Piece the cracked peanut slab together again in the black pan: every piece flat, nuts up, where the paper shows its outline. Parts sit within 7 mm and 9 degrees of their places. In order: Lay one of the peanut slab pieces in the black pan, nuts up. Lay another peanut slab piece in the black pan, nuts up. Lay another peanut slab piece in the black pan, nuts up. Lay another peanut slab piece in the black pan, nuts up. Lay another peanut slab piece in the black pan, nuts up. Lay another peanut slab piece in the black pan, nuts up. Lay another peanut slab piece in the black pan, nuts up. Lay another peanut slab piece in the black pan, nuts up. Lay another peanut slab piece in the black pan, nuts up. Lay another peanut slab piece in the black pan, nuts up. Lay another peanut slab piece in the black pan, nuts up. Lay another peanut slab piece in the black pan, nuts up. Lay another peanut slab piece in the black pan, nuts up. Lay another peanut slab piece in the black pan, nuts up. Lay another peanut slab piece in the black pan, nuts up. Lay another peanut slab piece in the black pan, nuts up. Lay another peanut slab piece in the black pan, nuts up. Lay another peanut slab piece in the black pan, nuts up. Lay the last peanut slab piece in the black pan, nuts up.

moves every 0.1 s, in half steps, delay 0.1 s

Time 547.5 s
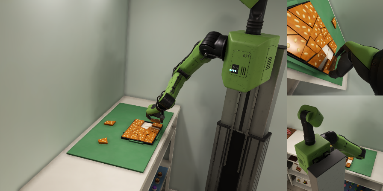C521 R529672608531582548412505547038t514510624i515582626m506544567r490542560e565608637

hold
hold
R500526500494502500500
R499550503487504501500
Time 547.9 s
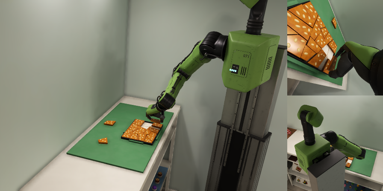C521 R529674608531583547412506547038t514510624i515582626m506544567r490542560e566608637

R501550502489504500500t499505500i501495500
R501536502493502499500
R502518499
R501504497
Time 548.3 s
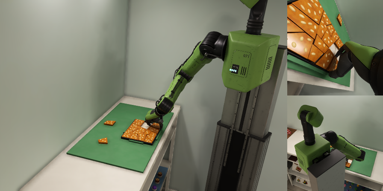C521 R529682608532585542413509548038t513510624i515582626m506544567r490542560e568610637

R501500497498500501500
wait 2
Rt500504500i500496500
R500498500t500501500i500499500
Rt500499500i500501500
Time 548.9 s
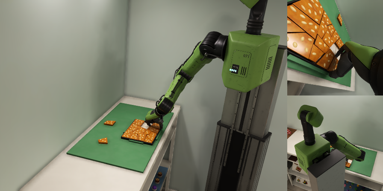C521 R529682608532585541413509548038t513510624i515583626m506544567r490542560e568610637

R500496500t500498500i500502500
R502482499504498500500t500497500i500503500
R501464497507498501500t500496500i500504500
R501454497509498501500t501496500m500500503r500499502
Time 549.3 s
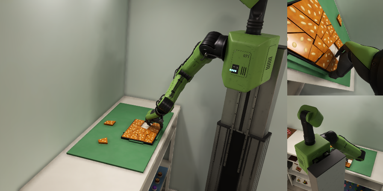C521 R530680608531585543412508548042t513508624i515585626m506544567r490542560e567609637

R499456498511498500500m500500505r500499504
R500472500506498500500t501499500i500501500m500500505r500499504
Rt501500500m500500504r500499503
hold
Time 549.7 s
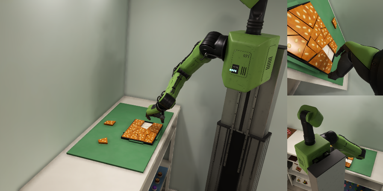C521 R530672608530582548412505547046t514505624i515588626m506543572r490541564e565607638

Rr500500501
Rr500500501
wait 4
R500496500
R500482500e500484500
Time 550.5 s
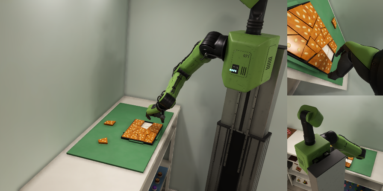C521 R530672608530582548412505547046t515505624i515588626m506543574r490540566e565607638

R500466500e500466500
R500452500e498456501
R500446500e496454502
R500444500e496452502
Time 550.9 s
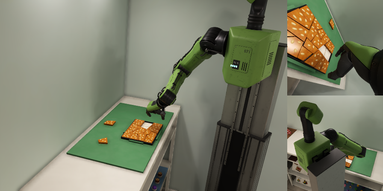C521 R530664607530582548412505547046t515505624i515588626m506543574r490540566e565598638

R499452503e498454501
R499462503e502458499
R500478500e504472498
hold
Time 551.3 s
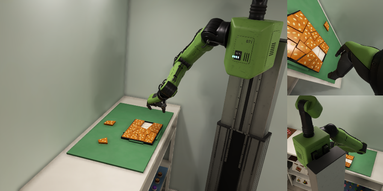C521 R529654608530582548412505547046t515505624i515588626m506543574r490540566e565589638

hold
hold
hold
hold
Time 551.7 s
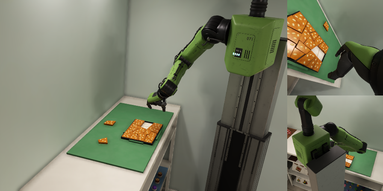C521 R529654608530582548412505547046t515505624i515588626m506543574r490540566e565589638

B500500496
B500500487
B500500480
B500500484
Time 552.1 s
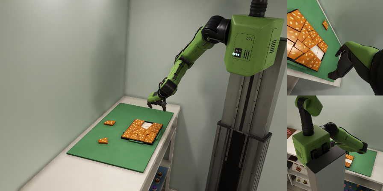C521 R531654611532582547413505550046t515505624i515588626m506543574r490540566e568589640

hold
hold
hold
hold
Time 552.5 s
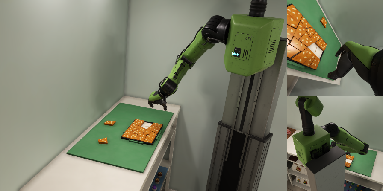C521 R532654612532582546414505551046t515505624i515588626m506543574r490540566e569589640

hold
hold
R471512500500512509500t500505500i500497499
R443524500500522518500
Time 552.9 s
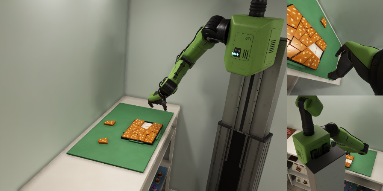C521 R531655612532583546414505551046t515505624i515588626m506543574r490540566e568589640

R431526499499526522500i500497500
R432524501498528523500t500505500i500495500m500500499r500500499
R433522503498528523500t500501500i500499500m500500501r500500501
R435520504498528523500r500500501
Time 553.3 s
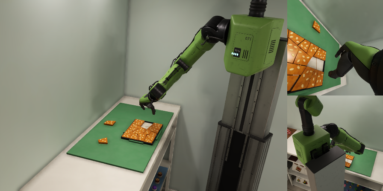C521 R514661612526589538429491570037t515511624i515582625m506543574r490540566e562596632

R435518504498528523500m500500501
R435518504497526521500
R435518504497526521500
R436518506495528522500
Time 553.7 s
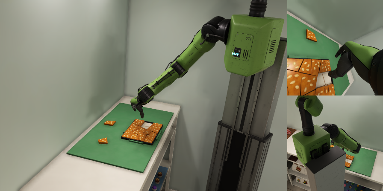C521 R500666612519593531447483583039t515510624i515584625m506543575r490540567e555599624

R436516506495528522500
R438514505495526522500r500500499
R441514506494526520500
R443514505494526520500
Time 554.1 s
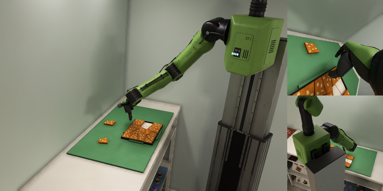C521 R486670613510596524469480593039t515510624i515584625m506543575r490540566e548601615

R443512505492526521500
R443510507492526521500
R447508505492528521500
R447508505491528522500
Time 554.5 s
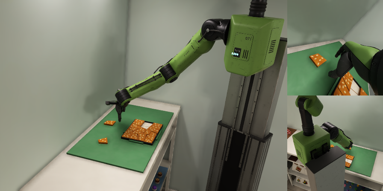C521 R473673614500598517492483598039t515510624i515584625m506543575r490540566e539601606

R449506504491526522500
R455504503491524519500
R475500503495514513500
hold
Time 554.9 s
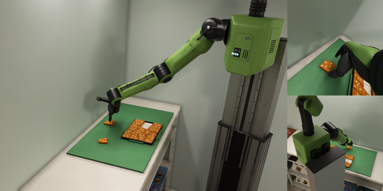C521 R464674615489599512510489599039t515510624i515584625m506543575r490540566e532599598

hold
R502498499500500500500
R500500500
hold
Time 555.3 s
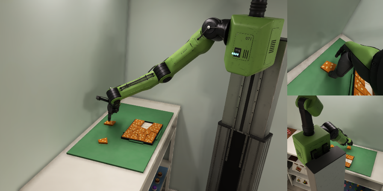C521 R464674615488599512511489599039t515510624i515584625m506543575r490540566e532599599

hold
hold
hold
R495512504496502495500
R489524510492502493500
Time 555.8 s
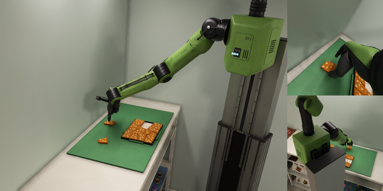C521 R464674615489599512511489599039t515510624i515584625m506543575r490540566e531598597

R490532507490500494500
R495536504489498496500i500499500
R502534504492498502500t500505500i500494500m500500498r500500499
R504526503494500505500t500502500i500498500m500500499r500500501
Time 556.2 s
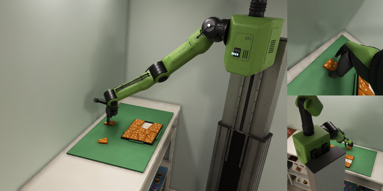C521 R462682616493600505510496599038t515510624i515583625m506543575r490540566e526595590

R503516501495500504500t500504500i500496500r500500499
Rt500499500i500501500m500500501r500500501
hold
Rt501503500i500496500
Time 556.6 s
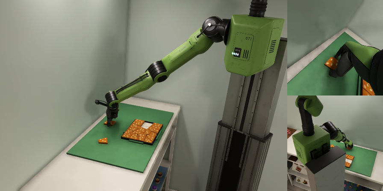C521 R462684616490600502510499599034t514513624i515580625m506543574r490540566e525595589

Rt501504500
Rt501505500i500495500
Ri500496500
Ri500496500
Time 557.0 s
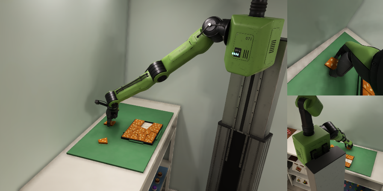C521 R462684616490600502510499599030t514515624i515576625m506543574r490540566e525595588

Rt501505500i500496500
Rt501503500i500498500
Rt502505500i501496500m500500497r500500497
R503498501502500499500
R501480502506502495500t501507499i500496499m500500497r500500497
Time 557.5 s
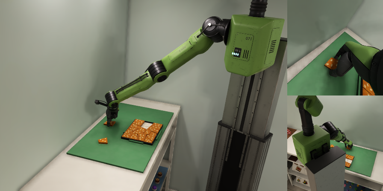C521 R462684616490600502510499599029t514515624i515574625m506543574r490540566e525595588

R500460500508502489500t501507499i500495499m500500497r500500497
R497450499508502485500t500506499m500500497
R500454500507502486500t500505500m500500497r500501498
R500470500505502491500r500501498
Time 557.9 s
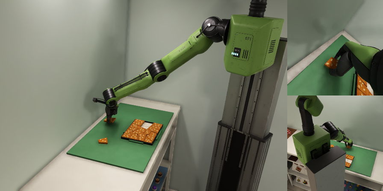C521 R462676616499600507511493599027t515517624i515574625m506544569r490540561e525593591

hold
hold
hold
B500500502
